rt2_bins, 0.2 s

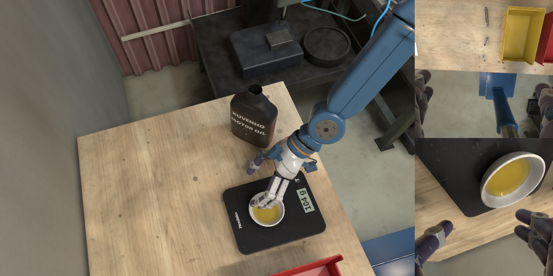R 601 -398 80, 64 13 -75, 13 95 28, 79, tips 0 -48 145, 12 47 146, -12 47 146. L 547 225 459, 0 0 -100, 0 -100 0, 126, tips 0 75 145, 12 -74 147, -12 -74 147. Camera 716 -167 838, -5 -46 -89, -96 26 -8

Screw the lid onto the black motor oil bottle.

0 117 130 129 138 151 149 96 128 128 128 128 128 128 128 128 128 128 128 128 128 128 128 0 128 128 128 128 128 128 128 128 128
